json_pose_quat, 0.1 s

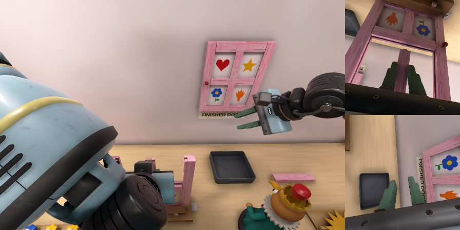R 552 -218 1047, 50 45 -74, 78 14 61, 25. L 398 52 1005, 70 1 -72, -2 100 0, 23. Base. Camera 187 -1 1354, 79 -1 -61, -1 -100 0
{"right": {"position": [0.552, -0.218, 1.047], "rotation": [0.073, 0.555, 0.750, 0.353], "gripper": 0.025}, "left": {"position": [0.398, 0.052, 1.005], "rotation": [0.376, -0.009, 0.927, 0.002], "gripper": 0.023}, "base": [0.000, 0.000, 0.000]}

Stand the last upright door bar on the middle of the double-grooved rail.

{"left": {"position": [0.398, 0.049, 0.999], "rotation": [0.376, -0.005, 0.927, 0.000], "gripper": 0.000}}
